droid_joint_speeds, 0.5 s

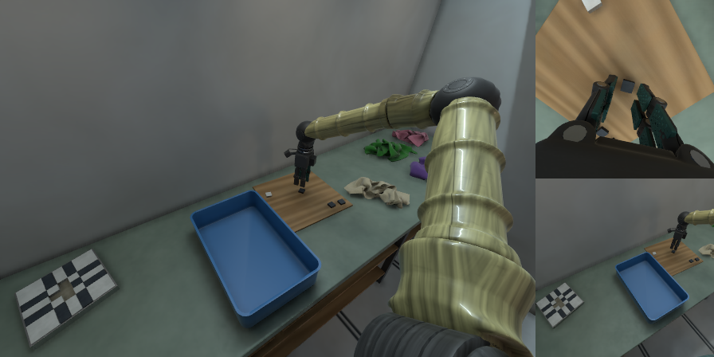R joints 131 62 21 87 -67 -61 -18, 715 -646 83, 0 0 -100, 45 -89 0, 36. Torso joints 663. Base. Camera 122 -52 706, 66 -46 -60, -57 -82 0

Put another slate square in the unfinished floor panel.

[-0.14, 0.00, 0.03, -0.06, 0.02, 0.09, -0.07, 0.68, 0.001, 0.000, 0.000, 0.000]
